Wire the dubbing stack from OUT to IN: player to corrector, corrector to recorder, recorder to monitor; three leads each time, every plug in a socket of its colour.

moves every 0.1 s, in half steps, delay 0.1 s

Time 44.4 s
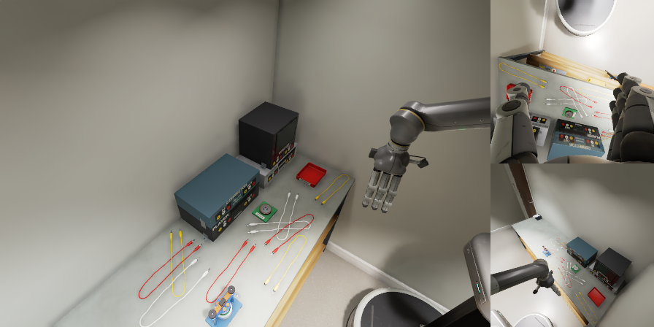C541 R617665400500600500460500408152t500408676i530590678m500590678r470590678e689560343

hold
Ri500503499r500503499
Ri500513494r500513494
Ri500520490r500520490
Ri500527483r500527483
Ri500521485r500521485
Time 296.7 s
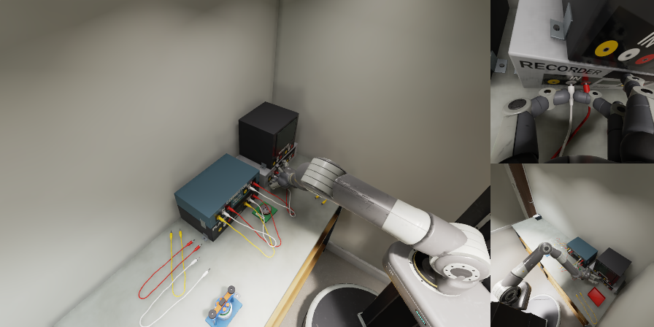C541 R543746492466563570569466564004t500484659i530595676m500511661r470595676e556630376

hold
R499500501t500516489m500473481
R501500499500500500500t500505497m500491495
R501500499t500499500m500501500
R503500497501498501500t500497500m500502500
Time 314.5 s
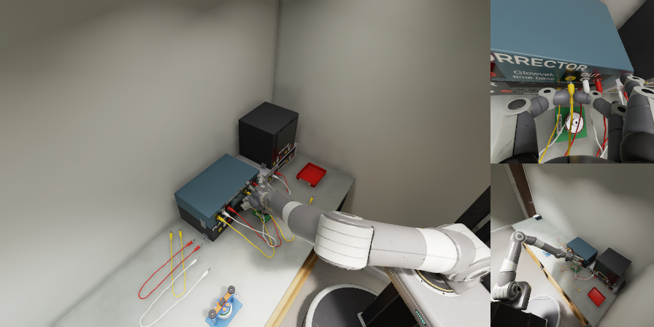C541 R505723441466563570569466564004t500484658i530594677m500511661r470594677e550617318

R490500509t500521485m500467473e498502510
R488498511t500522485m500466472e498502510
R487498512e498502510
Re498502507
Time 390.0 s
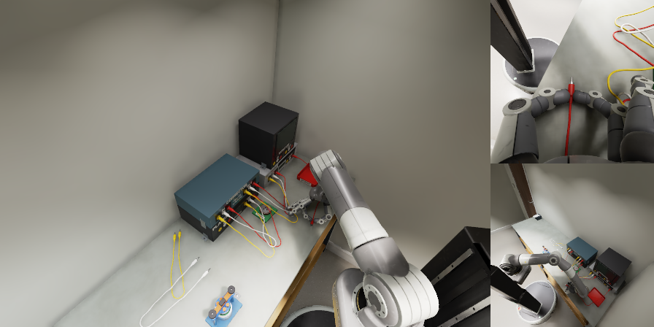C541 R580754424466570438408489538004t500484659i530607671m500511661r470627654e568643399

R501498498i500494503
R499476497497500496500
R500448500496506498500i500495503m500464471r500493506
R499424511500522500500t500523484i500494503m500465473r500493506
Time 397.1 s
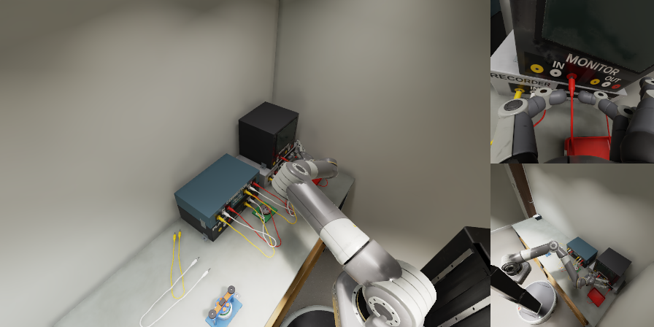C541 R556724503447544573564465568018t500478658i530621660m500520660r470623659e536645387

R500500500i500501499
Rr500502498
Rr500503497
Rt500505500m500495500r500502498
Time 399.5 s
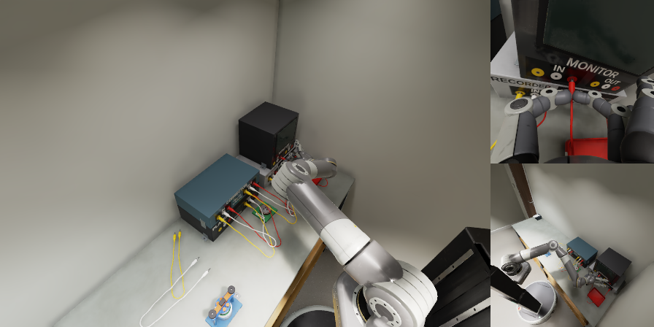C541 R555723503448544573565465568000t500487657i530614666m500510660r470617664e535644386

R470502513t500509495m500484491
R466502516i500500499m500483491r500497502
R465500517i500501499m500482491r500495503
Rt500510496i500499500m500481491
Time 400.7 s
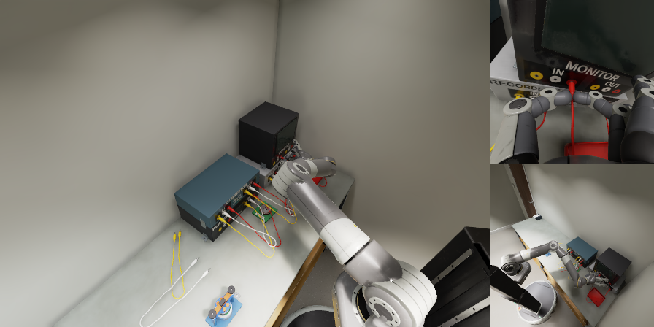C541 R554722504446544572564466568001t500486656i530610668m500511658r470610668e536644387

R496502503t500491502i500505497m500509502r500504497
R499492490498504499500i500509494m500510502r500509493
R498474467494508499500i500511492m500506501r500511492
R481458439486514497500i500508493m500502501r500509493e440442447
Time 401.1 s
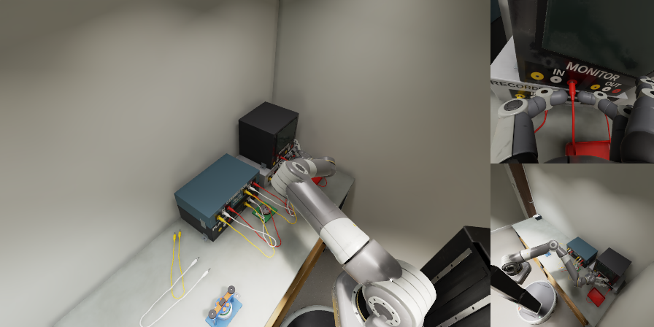C541 R554721503448545573566466568018t500479657i530617664m500520660r470616664e535643386

R455454416476524494500i500506495r500506495e415416410
R435458403469532494500m500499500
R427464396466534495500r500502498
R427470396466534495500
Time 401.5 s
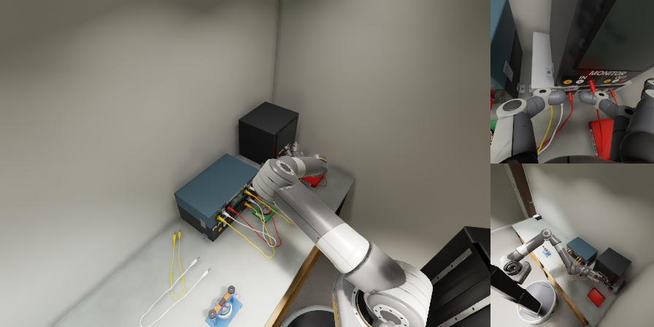C541 R542712481466562571579478558020t500477657i530625657m500521660r470624658e516620361

R429472397470530497500r500501499
R433474394476526498500
R433476393480524498500
R434478391485520499500
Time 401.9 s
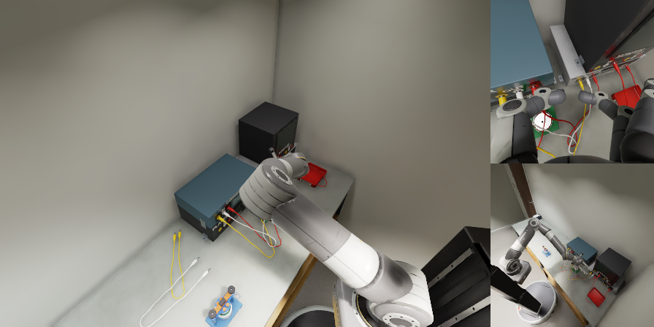C541 R529707461479573565588486545020t500477658i530624657m500521660r470624657e511606341

R437480390489518499500
R441484395491518500500
R446486404494516499500
R449488410496512500500e519468415
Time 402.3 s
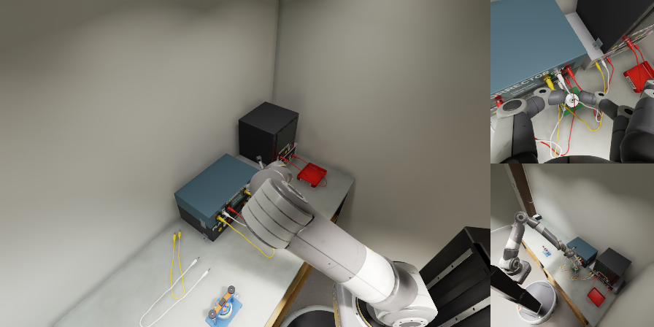C541 R516703437488578561594489533020t500477658i530624657m500521660r470624657e513593317

R451488414497510501500
R453490415498512499500
R450492416498512499500
R446498411501514498500
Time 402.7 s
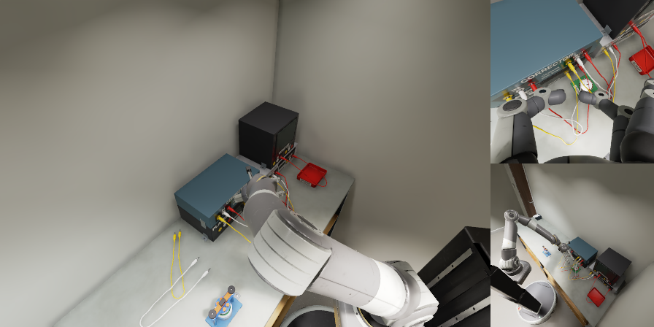C541 R504700416494579561597489524020t500477658i530624657m500521660r470624657e514593290

R441502408501516498500
R435508412501518498500
R432514417501518498500
R427526421503520499500
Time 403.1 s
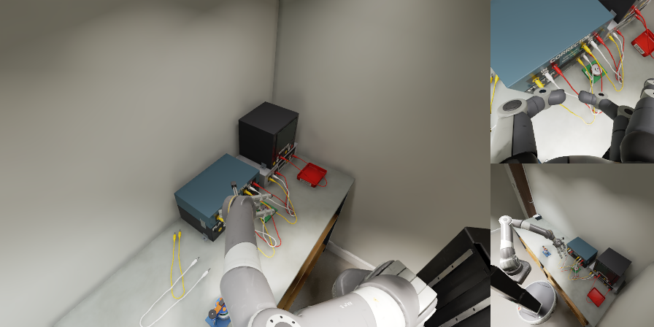C541 R492701399501578562599489513020t500477658i530624657m500521660r470624657e509611267

R419536423504524502500
R411548426504526500500
R409558434503528499500
R407568444504530500500
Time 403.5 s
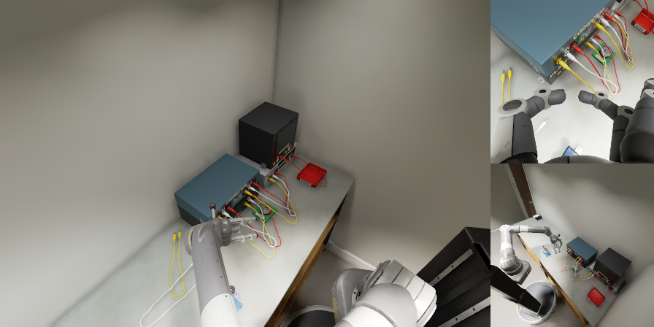C541 R475710383513577563599489494020t500477658i530624657m500521660r470624657e508639251

R405574452504530500500
R409576459504528500500
R416574470504526500500
R426572477504524502500
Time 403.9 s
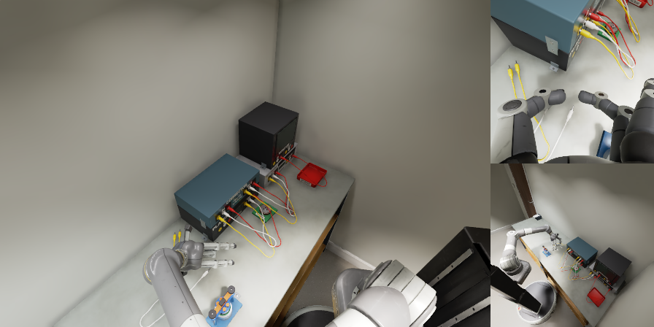C541 R453727372529573562594489468020t500477658i530624657m500521660r470624657e502664259

R432568483502522501500
R441560488502520501500
R454546493502516501500
R468532496500510500500
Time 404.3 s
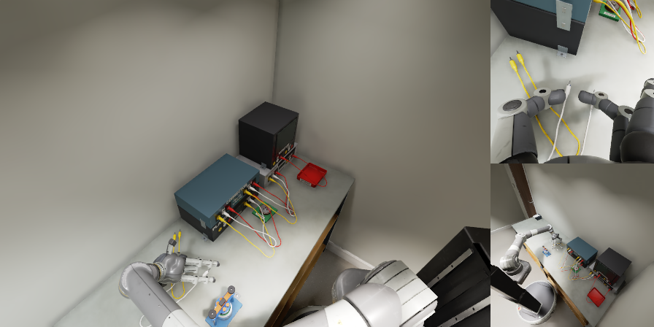C541 R442739368538571559589490455020t500477658i530624657m500521660r470624657e497671272

R485516499
R496504500499500502500
hold
hold
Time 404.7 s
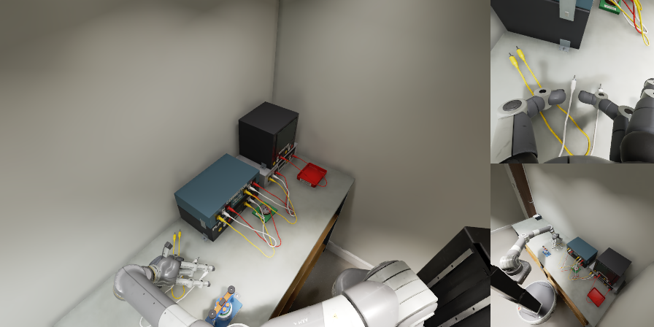C541 R439742368540571558587491452020t500477658i530624657m500521660r470624657e495674280

R506514510496500503500
R515530518494500503500
R521540521494498503500
R518542517494498503500
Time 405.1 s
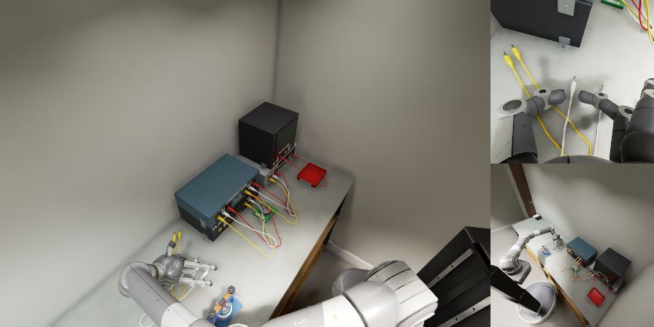C541 R441748371538574555587490452020t500477658i530624657m500521660r470624657e496675279

R514536512
R509528509
R505516503
R502504501
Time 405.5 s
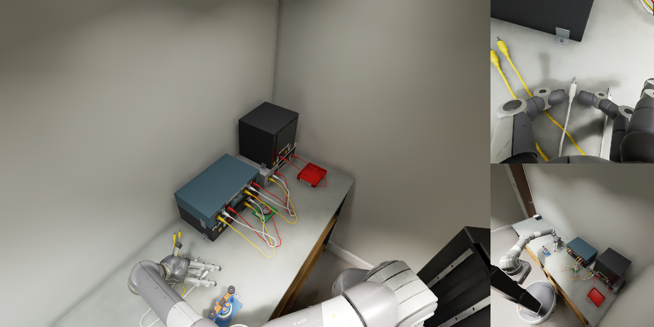C541 R443754373537575554588490453020t500477658i530624657m500521660r470624657e496677280

hold
hold
R500502500503500499500
R500502500505498498500
R502504501506498497500
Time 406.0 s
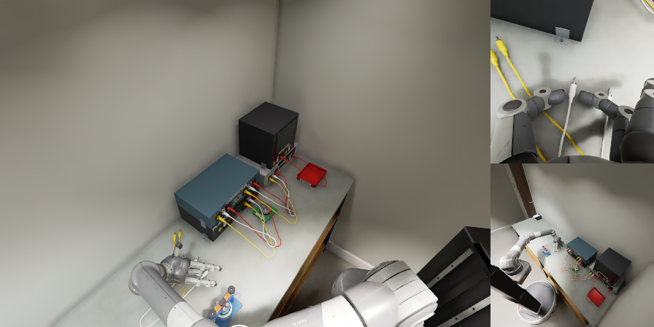C541 R444754373537575555588491453020t500477658i530624657m500521660r470624657e496678280

R502504501506498497500r500499502
Rr500498502
Rr500498502
hold
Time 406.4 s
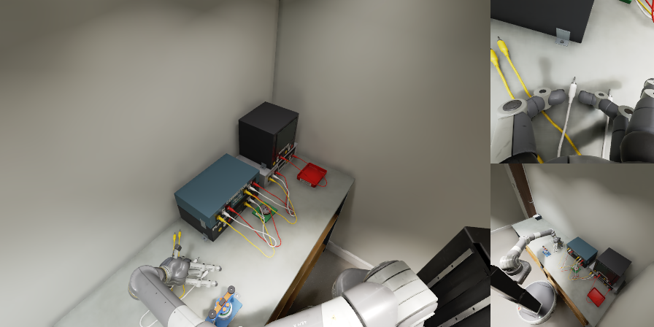C541 R444755373538572558588490454020t500477658i530624657m500521660r470626656e497680280

Rr500498502
hold
R502502501
R502504501
Rr500497503
hold
Rr500497502
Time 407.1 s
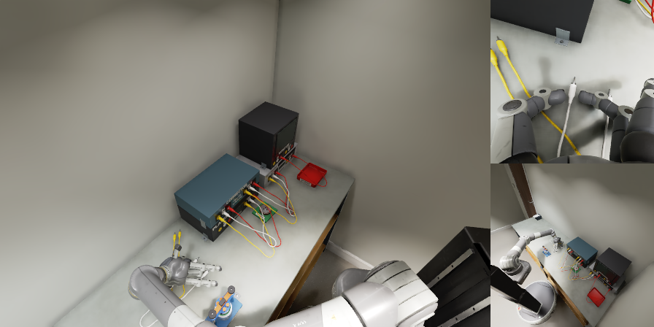C541 R444755373539572558588490453020t500477657i530624657m500521660r470626656e497680280

Rr500499501
R500504500502500501500t500504501m500496500r500498501
Rt500505501m500495500r500499500
Rt500504500m500495500r500499500
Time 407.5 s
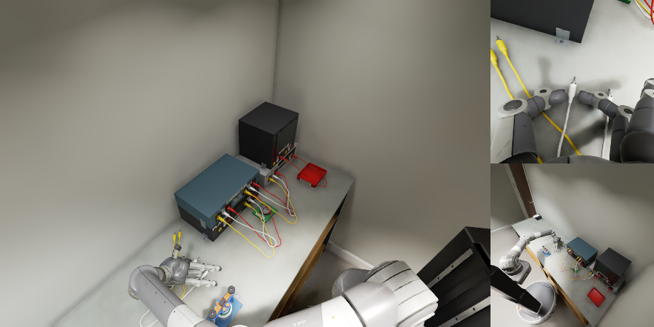C541 R444755373539572557588489453017t500479658i530624657m500519660r470625656e497680281

Rt500504500m500495500
Rt500503500m500495500r500499501
R500502500t500503500m500495500
Rt500504500m500495500
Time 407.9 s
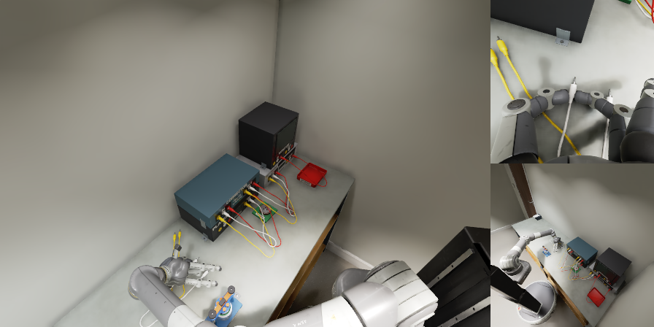C541 R444755373539572558588490454006t500483658i530624657m500513661r470626655e497680280

Rt500506496i500498501m500488493r500498503
Rt500514490i500495504m500476482r500495504
Rt500520485i500493506m500467472r500493506
Ri500492506m500468473r500493506
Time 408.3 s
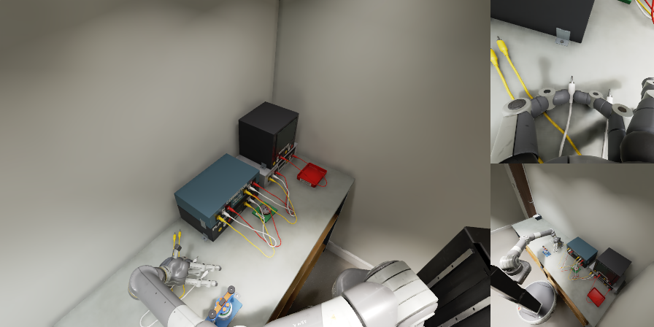C541 R444755373539572558588490454004t500484658i530620661m500512660r470625656e497680280

Rt500522485i500492506m500466473r500493506
Ri500492506r500493506
Ri500492505r500493506
Rt500522484i500492505m500466472r500493506
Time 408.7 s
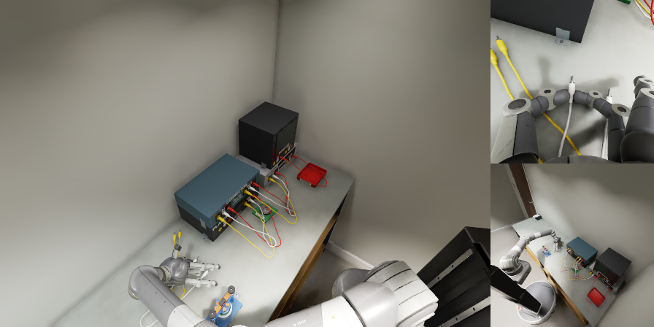C541 R444755373539572557588489453004t500484658i530610668m500511661r470624657e497680281

Ri500492505r500493506
Ri500492505
R499496502i500492504
R498472499
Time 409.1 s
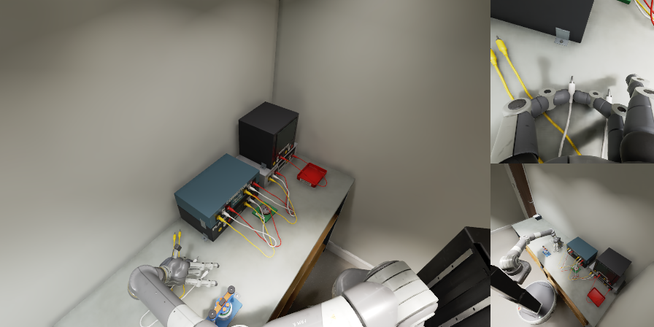C541 R444754373539572557588489453004t500484658i530600674m500511661r470622659e497680281

R497444496503496504500r500492506e500478470
R494414490502490501500t500521485i500496502m500467474r500492506e506466455
R490396485503486499500t500518488i500494503m500471479r500492506
R485390482503486499500t500515490i500492503m500476483r500492505
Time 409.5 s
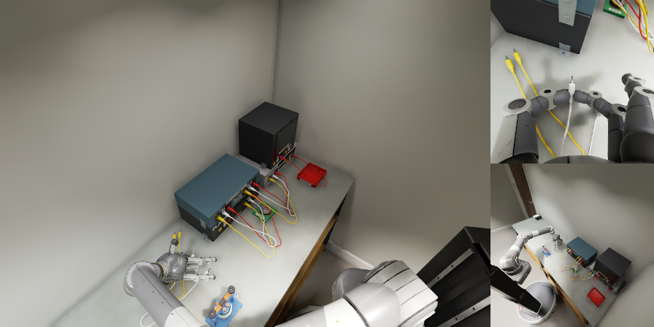C541 R442737371535572560591490459004t500484658i530595677m500511661r470612667e498672272

R483390481501484498500t500514491i500496501m500477484r500492505
R484392480501482498500t500516489i500499500m500474481r500492505
R487392479501480498500t500514491i500502499m500477484r500492505
R487392482503478499500r500491504
